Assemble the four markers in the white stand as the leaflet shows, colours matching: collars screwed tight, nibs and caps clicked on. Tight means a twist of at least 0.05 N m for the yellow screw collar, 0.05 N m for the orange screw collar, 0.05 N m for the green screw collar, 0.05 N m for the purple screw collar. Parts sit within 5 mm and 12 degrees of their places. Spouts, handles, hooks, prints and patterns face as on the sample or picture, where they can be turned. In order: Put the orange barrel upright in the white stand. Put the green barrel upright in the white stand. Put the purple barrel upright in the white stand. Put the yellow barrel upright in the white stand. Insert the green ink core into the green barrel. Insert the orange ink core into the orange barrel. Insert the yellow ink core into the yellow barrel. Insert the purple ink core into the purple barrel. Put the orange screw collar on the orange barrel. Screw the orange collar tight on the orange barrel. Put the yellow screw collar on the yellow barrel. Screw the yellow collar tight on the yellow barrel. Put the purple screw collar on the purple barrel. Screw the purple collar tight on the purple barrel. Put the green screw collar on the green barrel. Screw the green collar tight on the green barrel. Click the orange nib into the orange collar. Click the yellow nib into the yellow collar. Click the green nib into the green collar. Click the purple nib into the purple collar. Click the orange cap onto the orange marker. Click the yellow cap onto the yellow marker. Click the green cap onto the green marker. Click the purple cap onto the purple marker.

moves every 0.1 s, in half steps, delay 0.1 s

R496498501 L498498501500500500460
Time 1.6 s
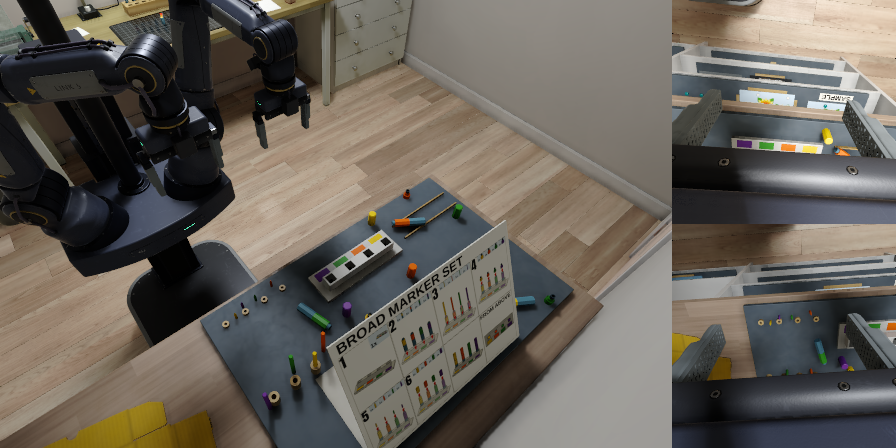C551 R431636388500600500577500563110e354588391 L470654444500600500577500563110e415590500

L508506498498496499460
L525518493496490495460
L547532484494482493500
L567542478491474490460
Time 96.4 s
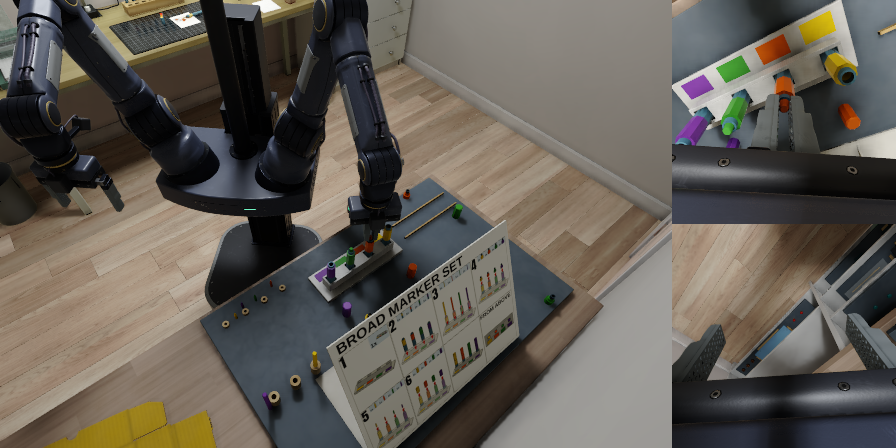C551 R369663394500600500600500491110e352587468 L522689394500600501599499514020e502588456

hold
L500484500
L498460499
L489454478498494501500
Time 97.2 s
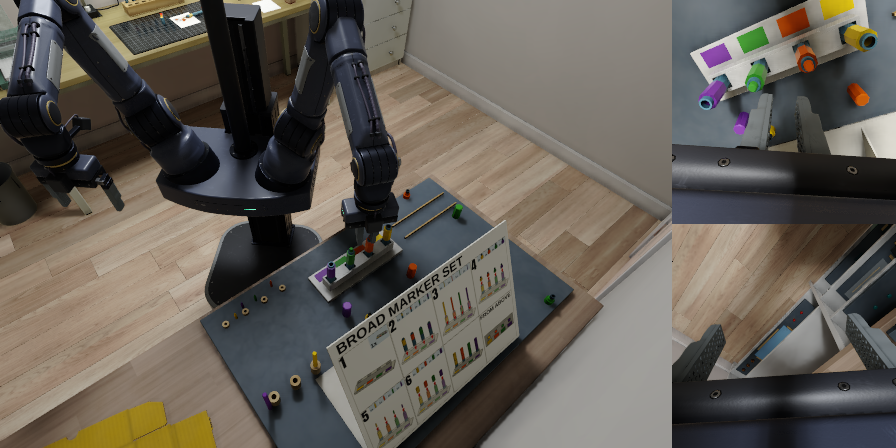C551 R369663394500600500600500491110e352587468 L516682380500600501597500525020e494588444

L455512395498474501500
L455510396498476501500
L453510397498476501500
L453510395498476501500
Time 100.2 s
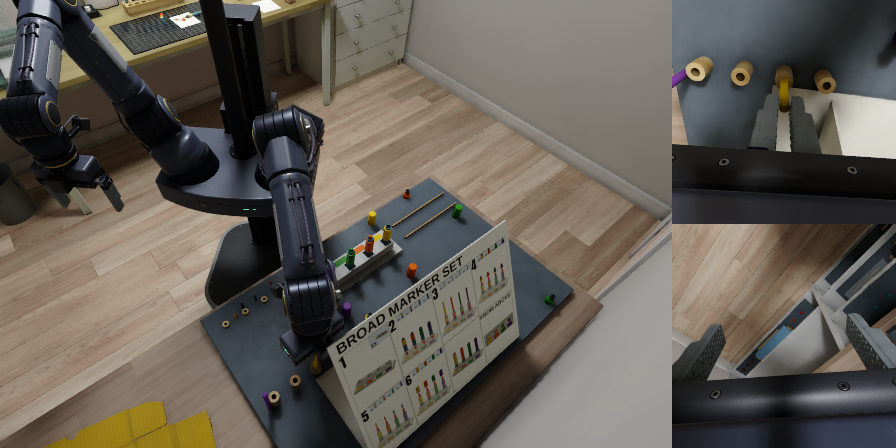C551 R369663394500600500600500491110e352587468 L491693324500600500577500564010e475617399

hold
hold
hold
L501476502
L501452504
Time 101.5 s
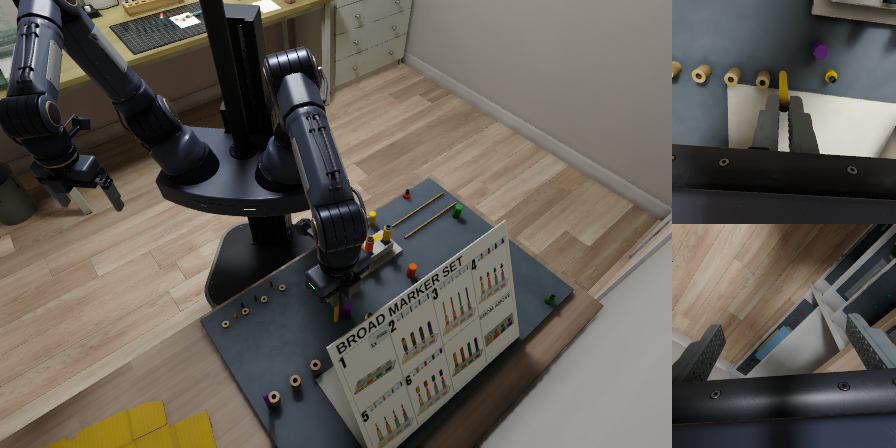C551 R369663394500600500600500491110e352587468 L505673349500600499577500563008e482596422

L548474594
L548474594
L548474594
L550474594
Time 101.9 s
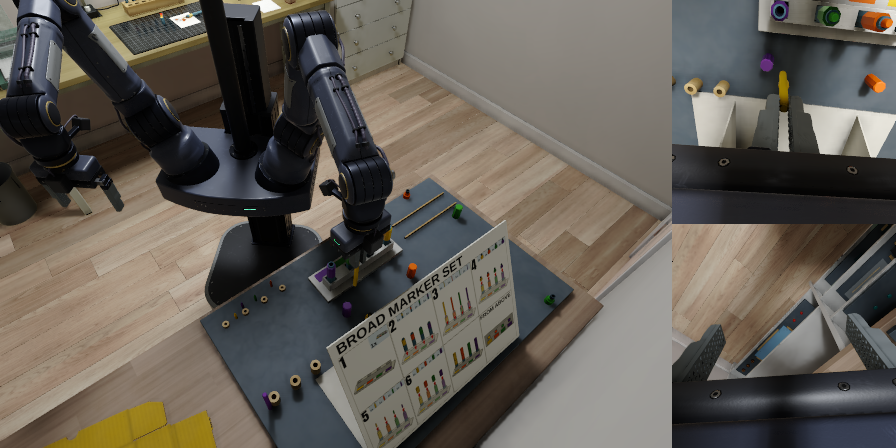C551 R369663394500600500600500491110e352587468 L515668368500600499578500563008e490589440

L550474592502502499500
L548474594
L548474594
L548476594
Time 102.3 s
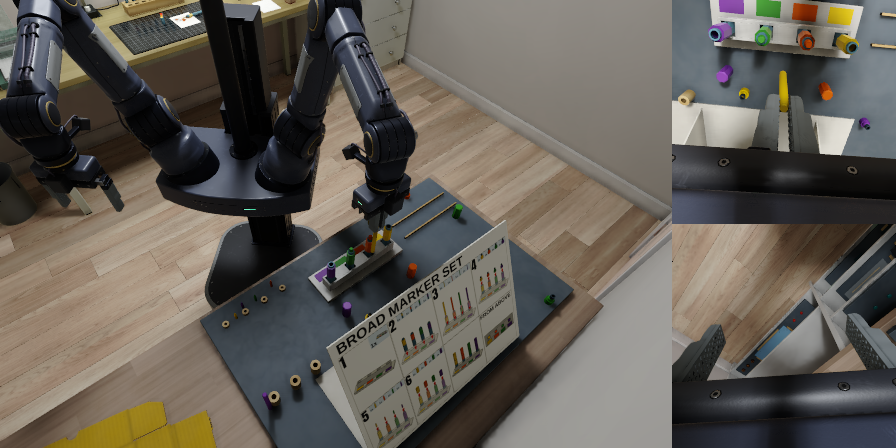C551 R369663394500600500600500491110e352587468 L524663384500600500578500562008e499587455

L544484587e572530598
L539494578
L525512549
L511524524
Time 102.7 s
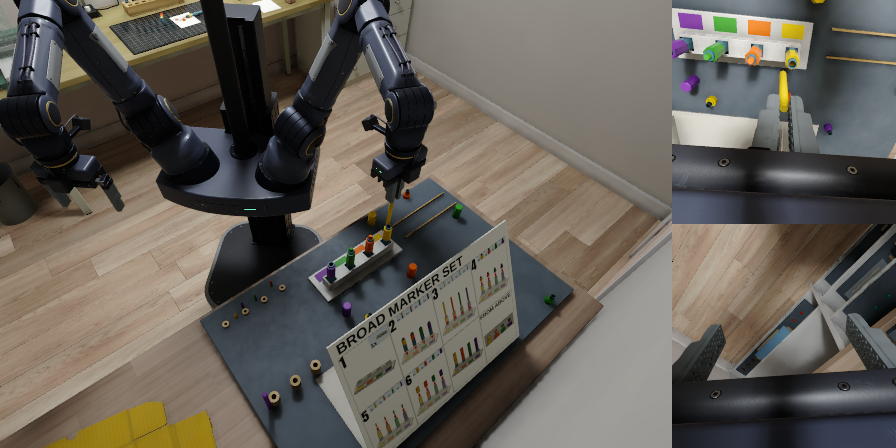C551 R370663394500600500600500491110e352587468 L533661401500600500578500562008e514593476

L502520506
hold
hold
hold
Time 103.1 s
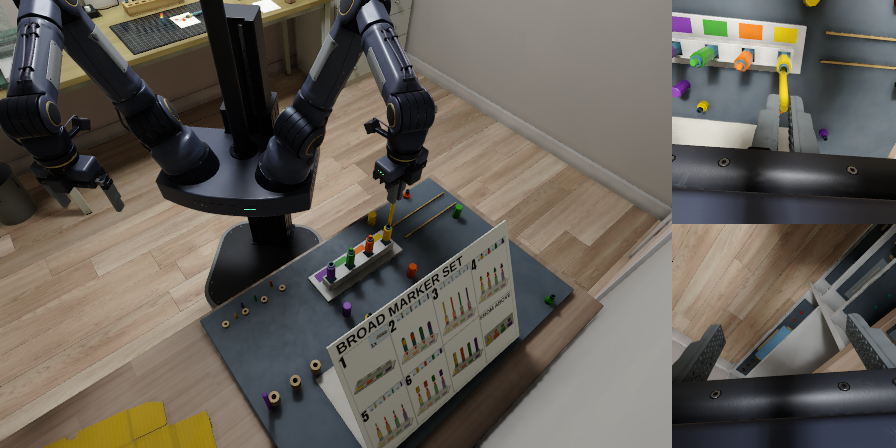C551 R370663394500600500600500491110e352587468 L534665403500600500578500562008e515593478

L499500502
L499502502
L499506502
L499508502502500501500
L499508502
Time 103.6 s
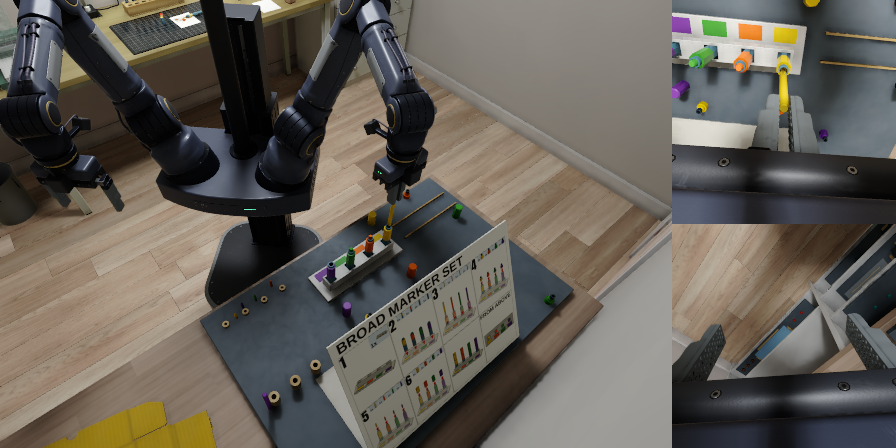C551 R370663394500600500600500491110e352587468 L534666403500600501578500562008e515593477

L499506502
L499506502
L499508502
L499508502
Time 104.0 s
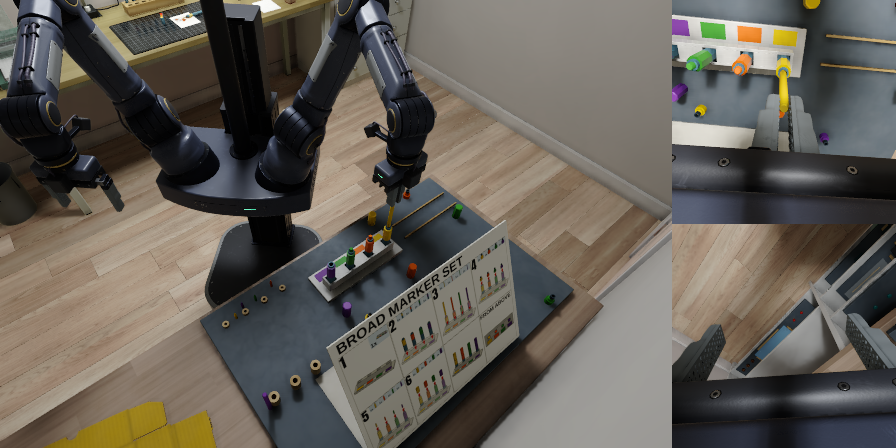C551 R370663394500600500600500491110e352587468 L534668403500600501578499562008e514593476

L501506502
L501504502
hold
hold
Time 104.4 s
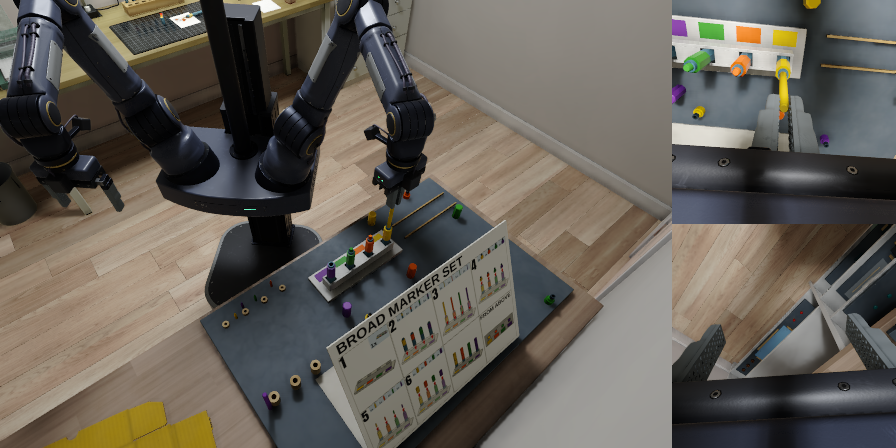C551 R370663394500600500600500491110e352587468 L534669403500600501578499562008e514592475

hold
L499518502
L499538502
L499552502
L500558500
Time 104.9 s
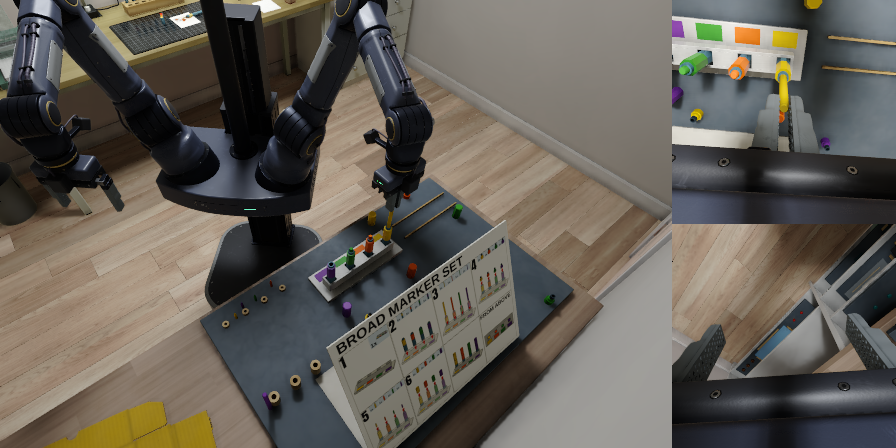C551 R370663394500600500600500491110e352587468 L534674403500600501578500562008e511591472

L498558501
L499554502
L499542502
L501526502
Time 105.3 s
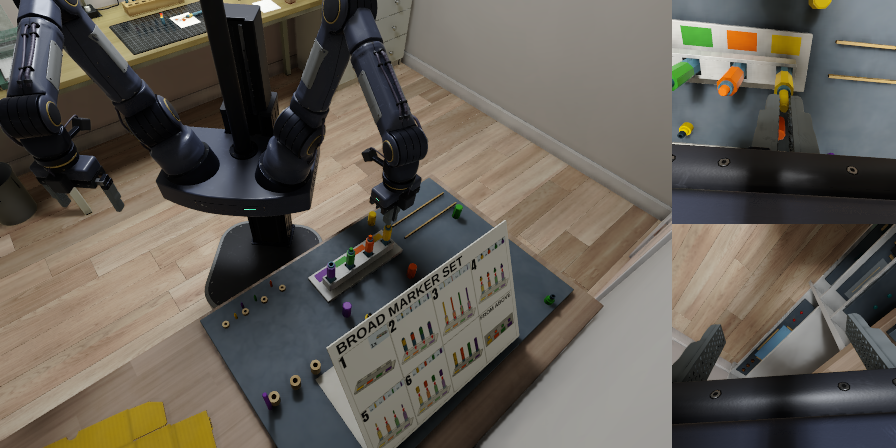C551 R369663394500600500600500491110e352587468 L534686403500600502578499562008e504588462

L501512502
hold
hold
hold
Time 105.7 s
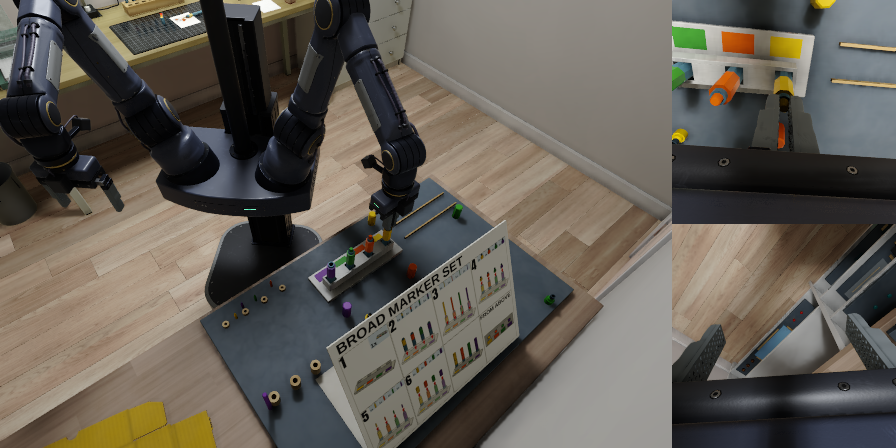C551 R369663394500600500600500491110e352587468 L534689403500600501578499562008e503588460

L499498502500500500512
hold
hold
hold
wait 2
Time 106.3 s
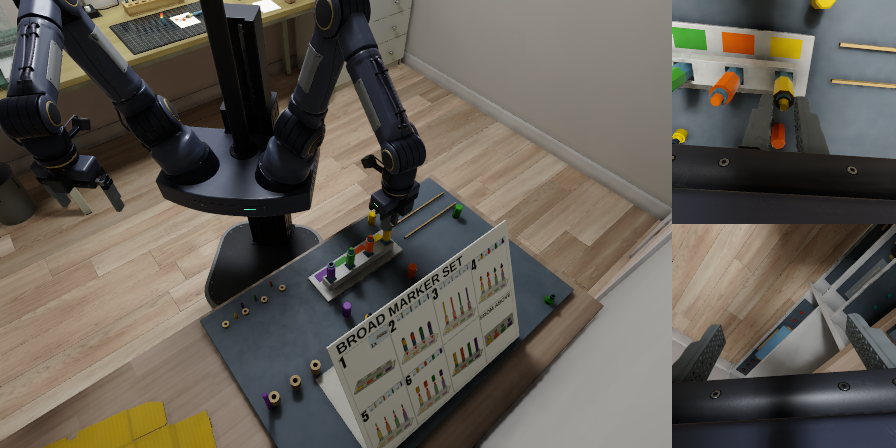C551 R369663394500600500600500491110e352587468 L534689403500600502578499562020e503588460

L498486501
L498464501
L489454482497502497500
L469460453492504494500
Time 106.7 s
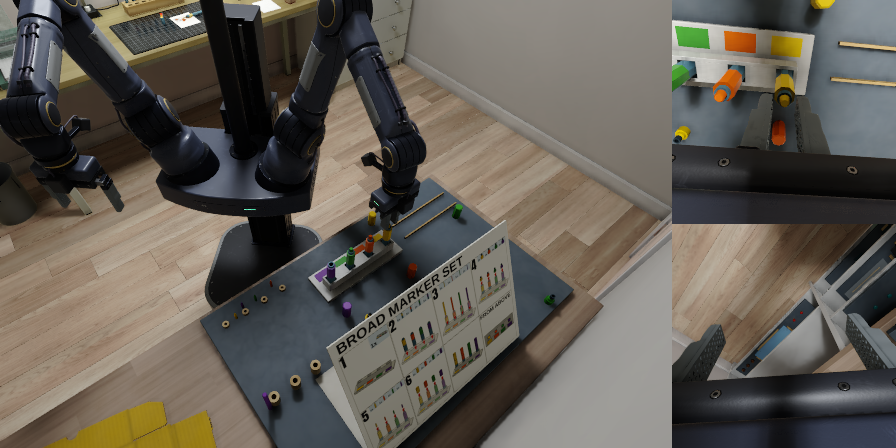C551 R369663394500600500600500491110e352587468 L534684402500600501578499562020e507589466

L448476423490506493500
L438490410490508493500e438484431
L437498404489506491500
L439500405487506491500
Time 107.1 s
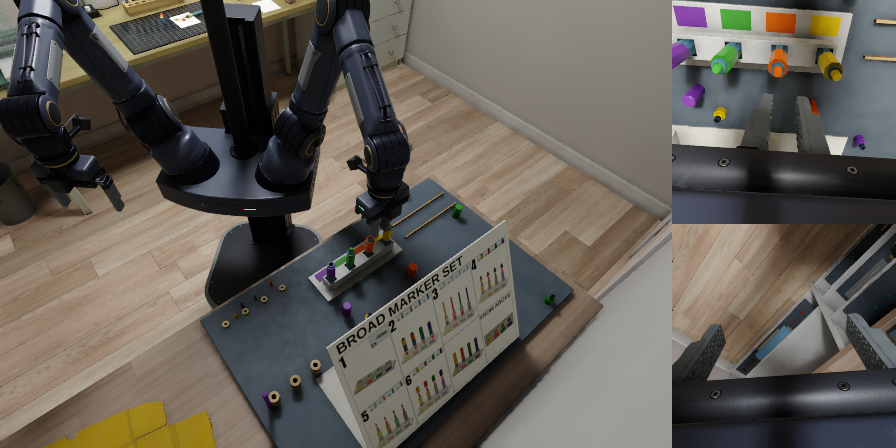C551 R370663394500600500600500491110e352587468 L523680386505600494581499559020e496587454

L439502405487506491500
L440500407487508491500
L437500406486508494500
L439500405486506494500
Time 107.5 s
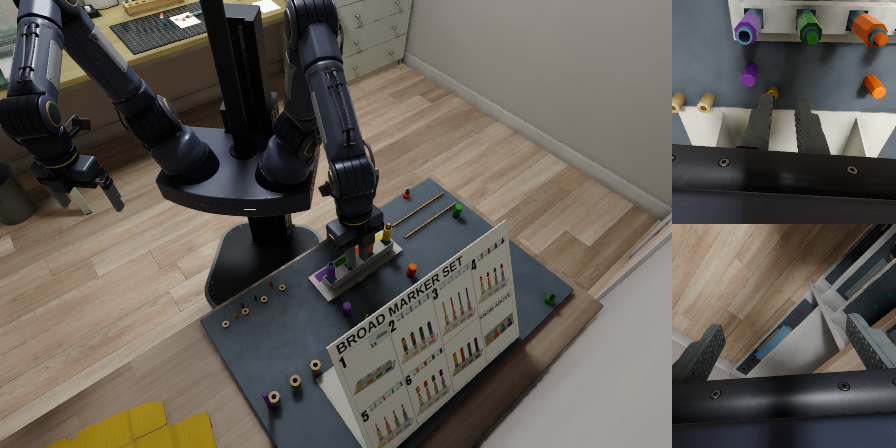C551 R369663394500600500600500491110e352587468 L510681366511598485584499555020e484588441

L441500407486506494500
L438498403485508492500
L439498405487508491500
L440500407488506493500
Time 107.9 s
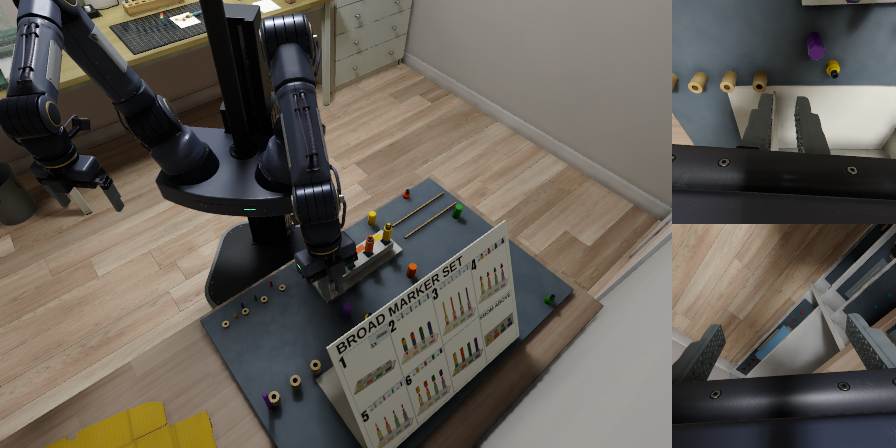C551 R369663394500600500600500491110e352587468 L497681346515596475586499551020e473592429

L437500406486506494500
L439498405486506494500e447540447
L439498405486508494500
L439498405485508492500
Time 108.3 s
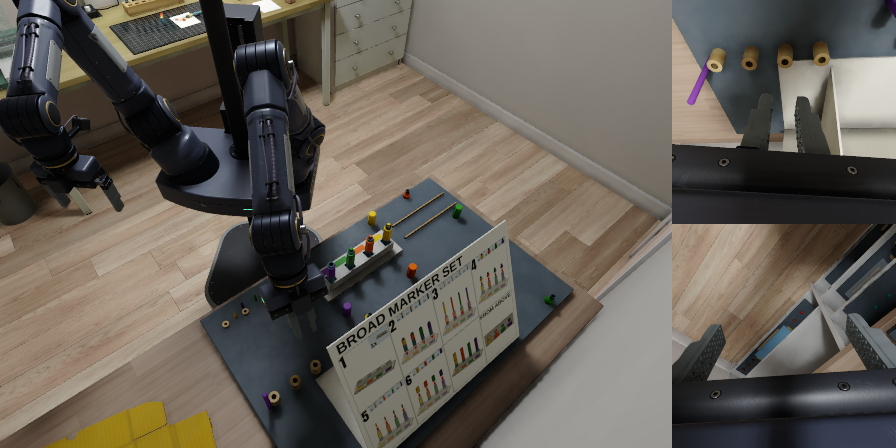C551 R369663394500600500600500491110e352587468 L484681326518592466588499547020e463601417

L442500409486506494500
L444504414486506496500
L457514431488506495500
L474526460
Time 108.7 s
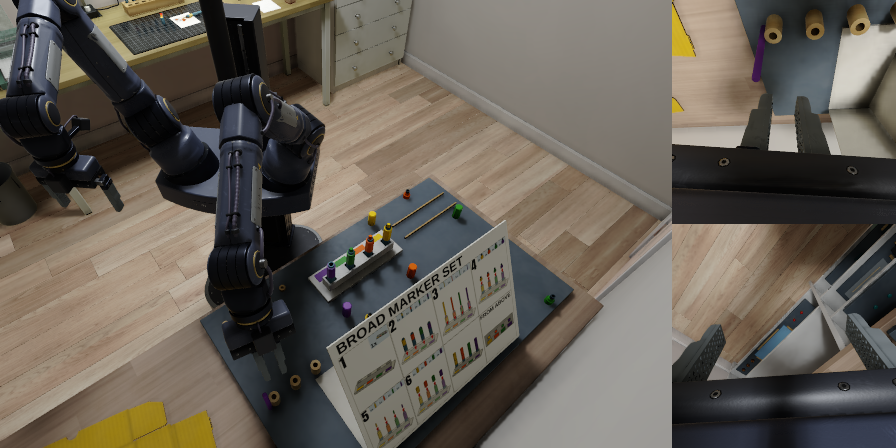C551 R369663394500600500600500491110e352587468 L471682307521588457590500543020e456612407

L489524484496502499500
L497512497
L501500502498500501500
hold
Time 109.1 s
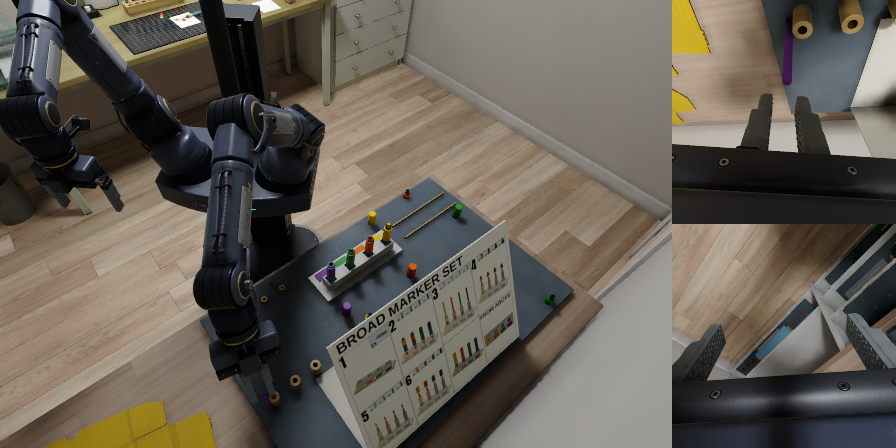C551 R369663394500600500600500491110e352587468 L469686303521587455591500541020e455614405

hold
hold
hold
L503498503
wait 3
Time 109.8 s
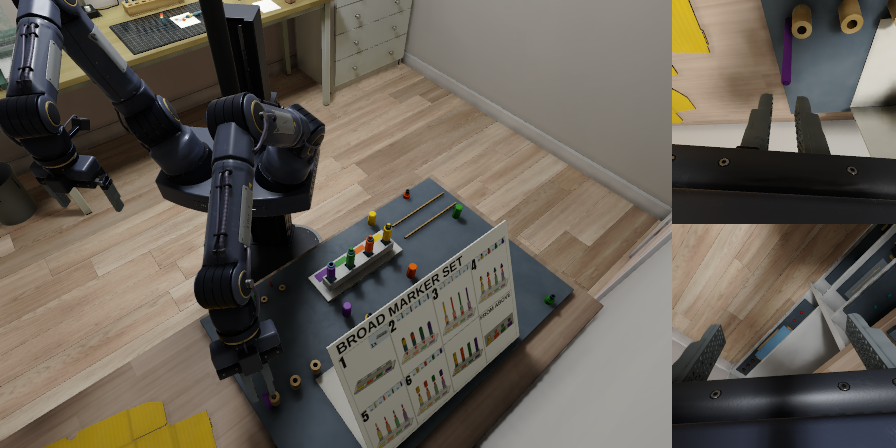C551 R369663394500600500600500491110e352587468 L469686303521587454591500542020e455614405

L501512502
L502524501
L502528501
L501522502
L501514502
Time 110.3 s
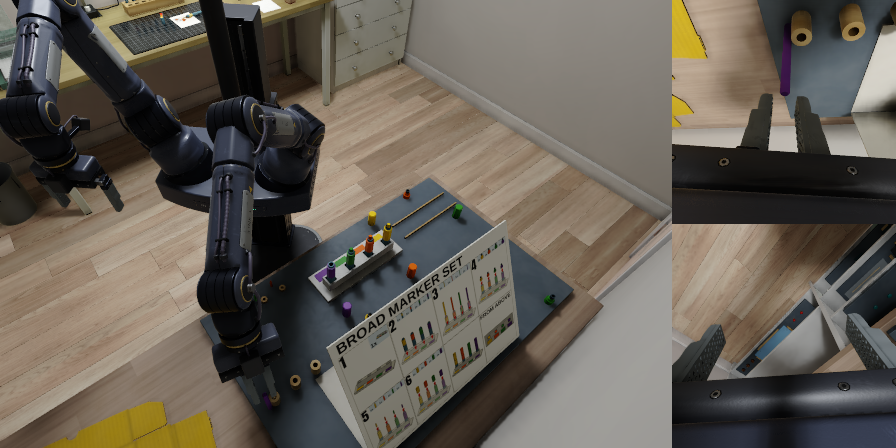C551 R369663394500600500600500491110e352587468 L469690303521586454591500542020e454615404

hold
hold
L501498502500500500497
L501498502500500500496
hold
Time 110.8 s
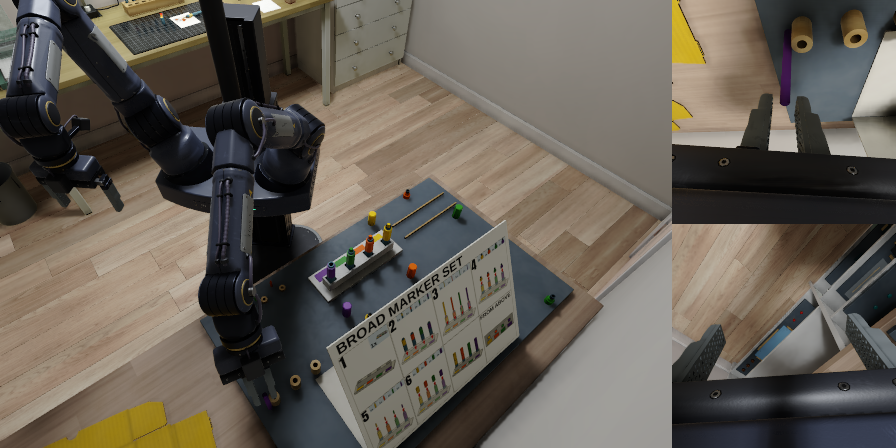C551 R369663394500600500600500491110e352587468 L469692303521587455591500542020e454616404

hold
L501498502500500500497
hold
L501498504500500500497
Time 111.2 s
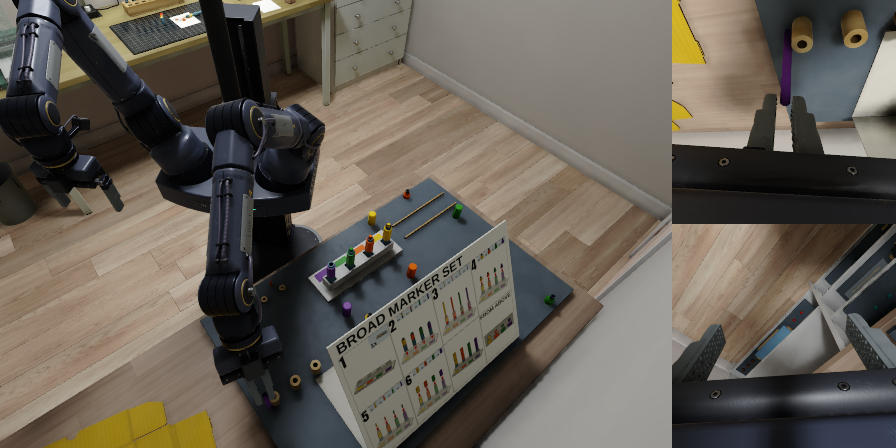C551 R369663394500600500600500491110e352587468 L469692303521587455591500542013e454616404

hold
L502498501500500500497
hold
L501498502
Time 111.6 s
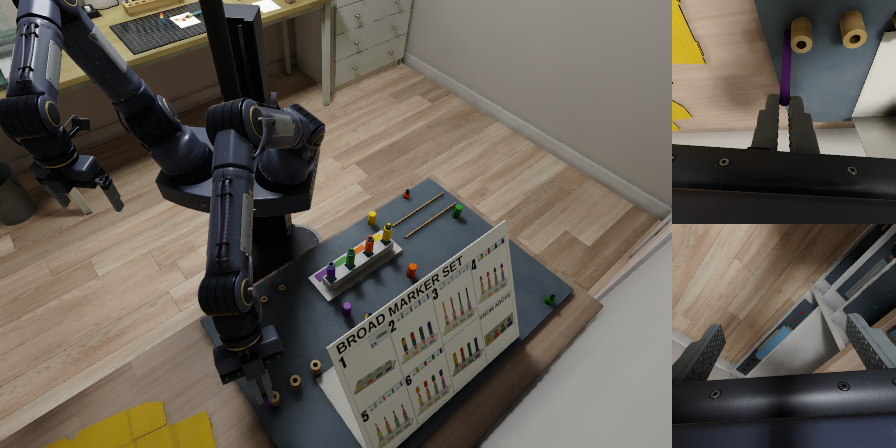C551 R369663394500600500600500491110e352587468 L469692303521587455591500542008e454616404

hold
hold
hold
L501474502
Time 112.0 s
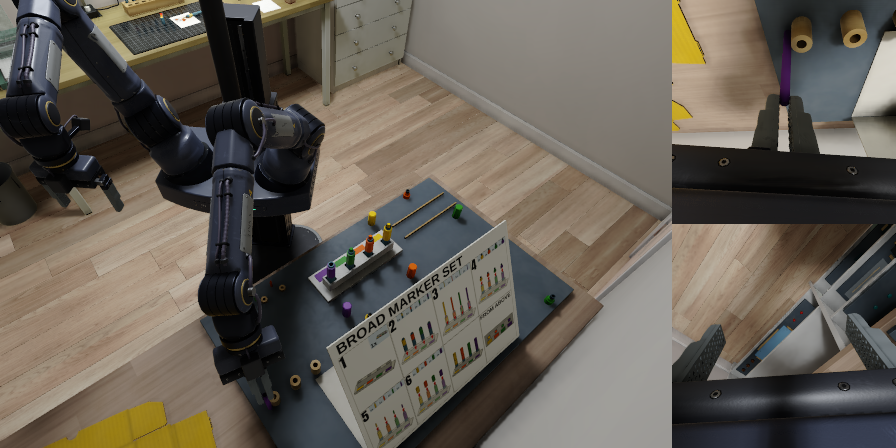C551 R369663394500600500600500491110e352587468 L469692303521587455591500542008e454616404

L502448506
L510426520498494501500
L519422542500486500500
L530434573500478500500
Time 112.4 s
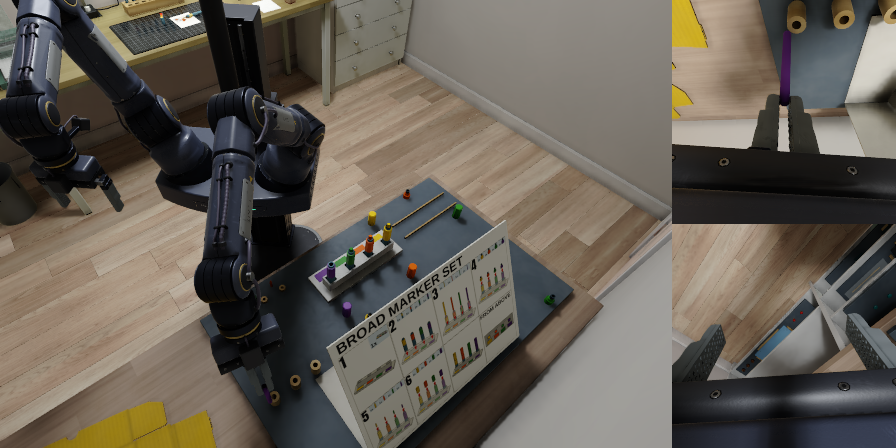C551 R369663394500600500600500491110e352587468 L471679307523587455589500546008e455610409

L540454595500472500500
L545468604500468500500
L548470607500468500500e484458573
L548470609502468499500e486462573
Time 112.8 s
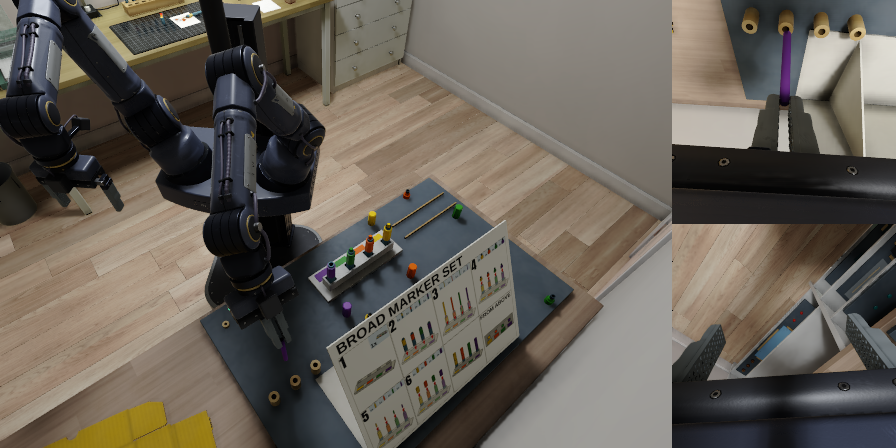C551 R369663394500600500600500491110e352587468 L480671327532586461577501563008e453598425

L546470607502466499500e492466571
L546468607502466499500
L547468609500466500500
L547468609500466500500
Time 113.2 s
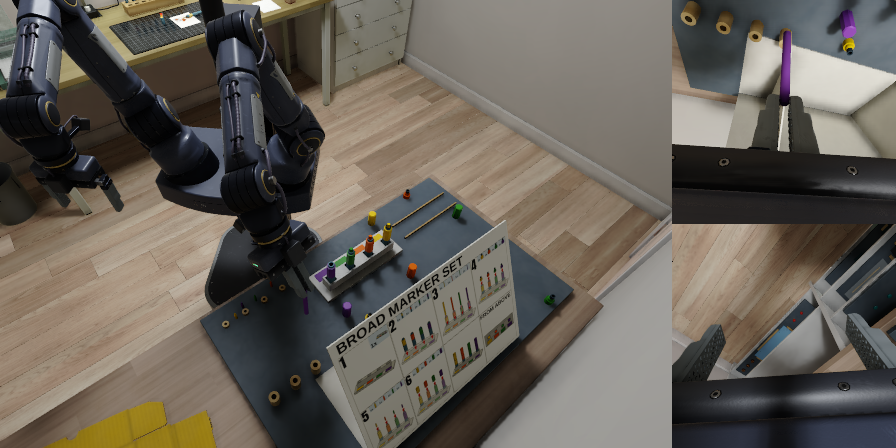C551 R369663394500600500600500491110e352587468 L490664349539587470560501580008e453591441

L544470608501466498500
L543474606501468498500
L541482596502472499500
L530506566500480500500
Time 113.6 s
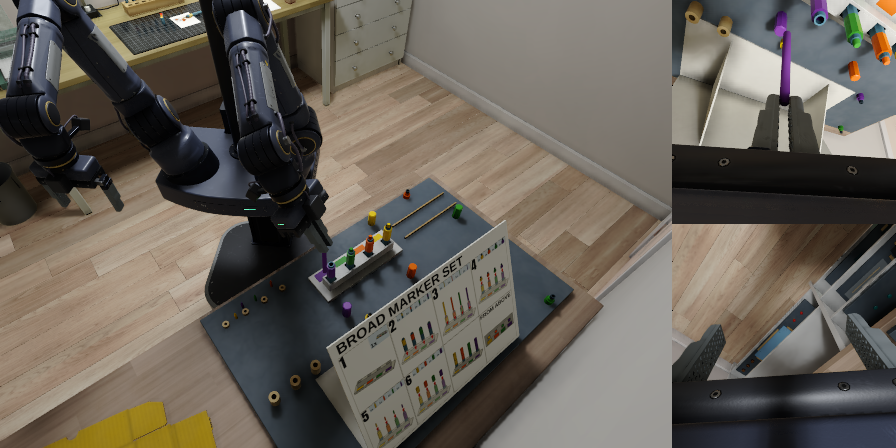C551 R369663394500600500600500491110e352587468 L499659371545587479541500591008e454587456

L513526532
L505522511501496498500
L501508504
L501500502500498500500
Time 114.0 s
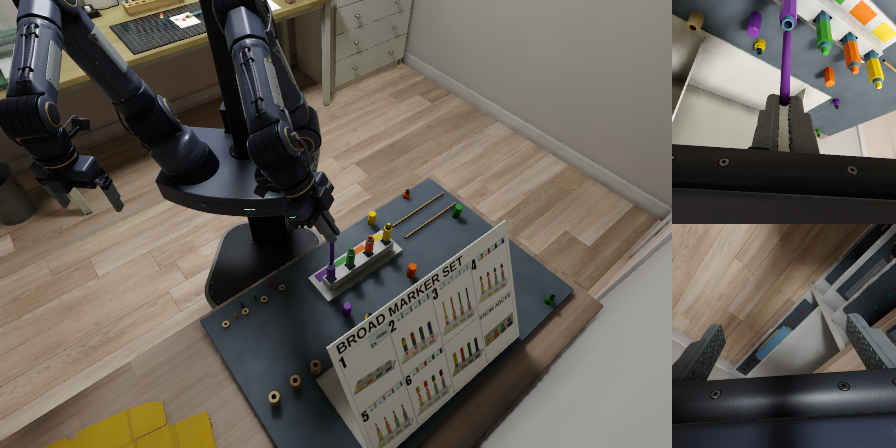C551 R369663393500600500600500491110e352587468 L500663374547586482537500593008e453587457

hold
hold
L501502502
L501504502
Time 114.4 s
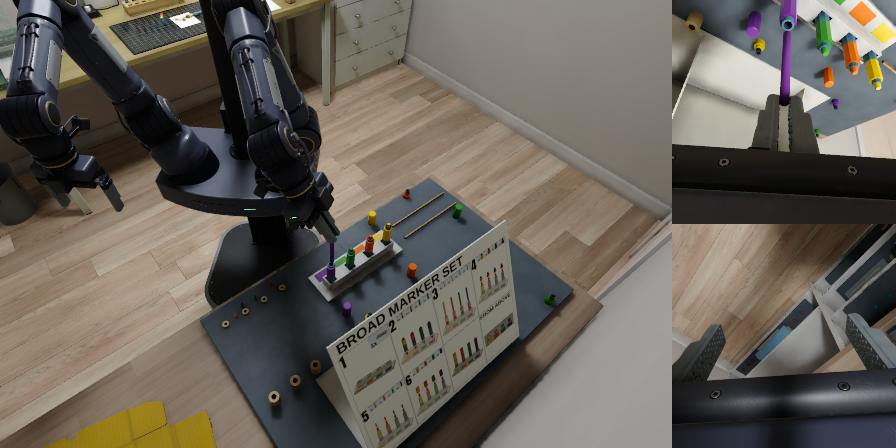C551 R369663394500600500600500491110e352587468 L500664374547587482537500593008e453588456

L499506502
L499508502
L501508502
L501508502
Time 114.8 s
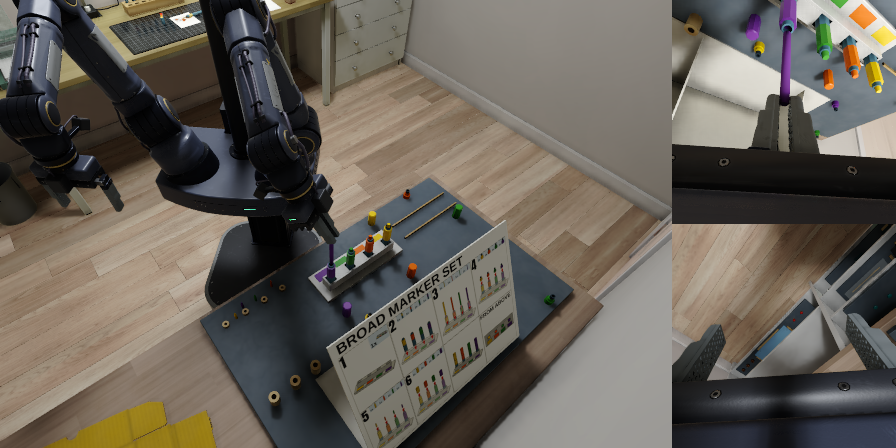C551 R369663394500600500600500491110e352587468 L500665374547587482537500593008e452588456

L501508504
L501508504
L501506502
L501506502
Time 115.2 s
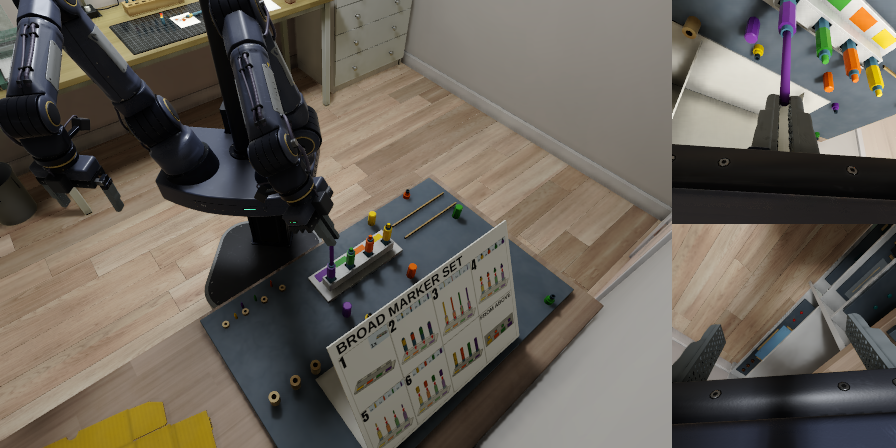C551 R369663394500600500600500491110e352587468 L500667375547587482537500593008e452588455

L501504502
hold
hold
L501518502
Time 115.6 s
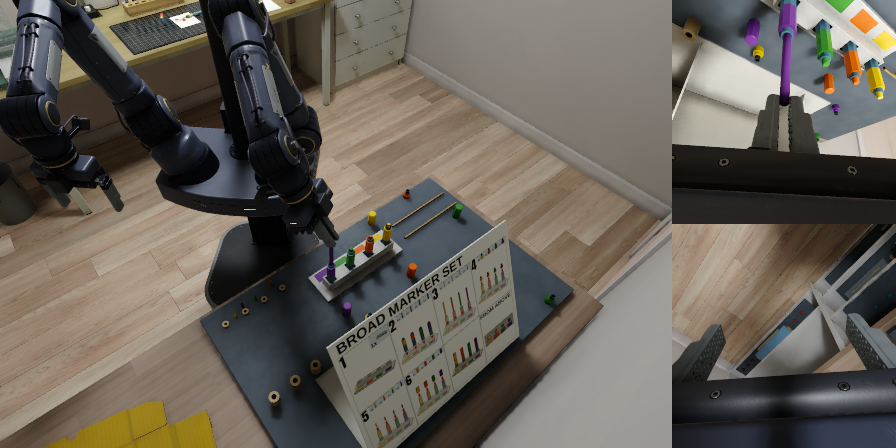C551 R369663394500600500600500491110e352587468 L500668375547587482537500593008e452588455

L501538502
L501552502
L501556502
L501560504
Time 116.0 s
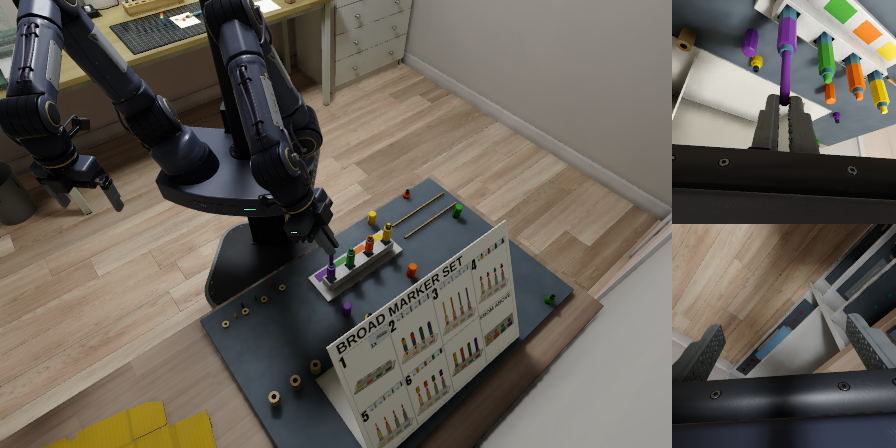C551 R369663394500600500600500491110e352587468 L500678374547587482536500593008e449590450

L501554502
L501540502
L501528502
hold
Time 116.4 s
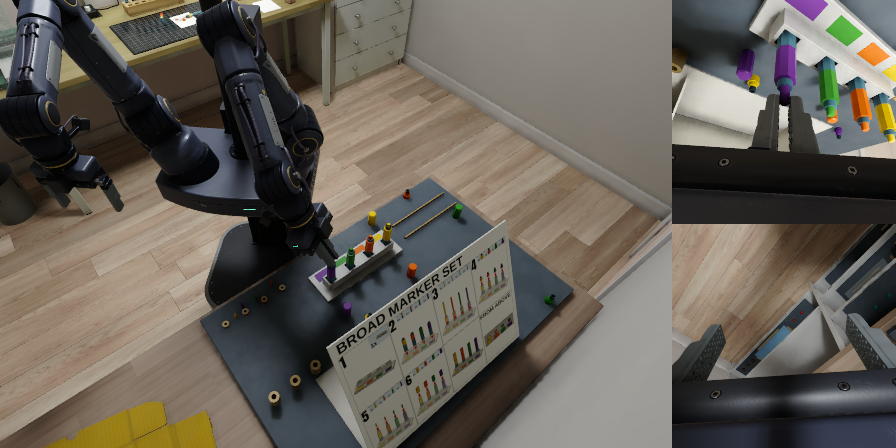C551 R369663394500600500600500491110e352587468 L500687375547586482536500593008e447592444

L501502502
hold
hold
L501500502500500500512
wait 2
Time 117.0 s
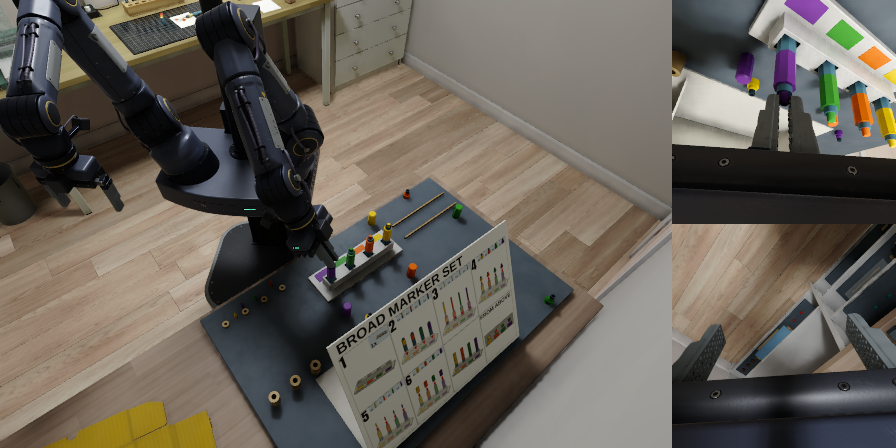C551 R369663394500600500600500491110e352587468 L500688375547587482537500593008e447592444

hold
hold
hold
L501486502
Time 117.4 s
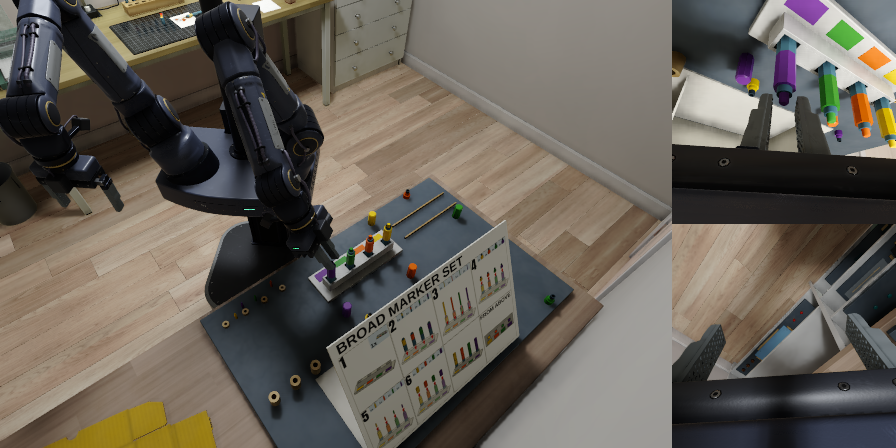C551 R369663394500600500600500491110e352587468 L500688375547587482537500593020e447592444

L501464504
L511450518501490504511
L529446544502470508500
L547466568503450512500
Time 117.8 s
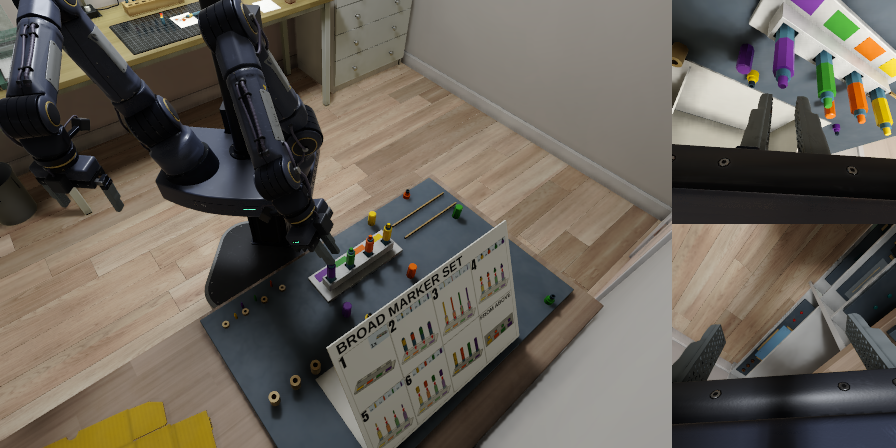C551 R369663394500600500600500491110e352587468 L502680377546587485532500595020e450590450

L556494586502438514500
L561516595501432516500
L562522597499430517500
L559522593496430516500
